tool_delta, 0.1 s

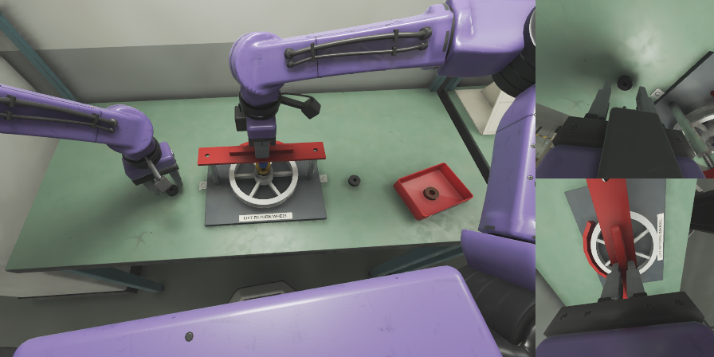R -13 443 320, 0 100 1, 6 1 -100, 13. L -249 550 290, 0 100 0, 90 0 44, 46. Base. Head -9 61. Camera 597, 0 87 49, 100 0 0

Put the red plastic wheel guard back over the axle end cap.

R500500519499500500487 L501500501500500500500 B500500500
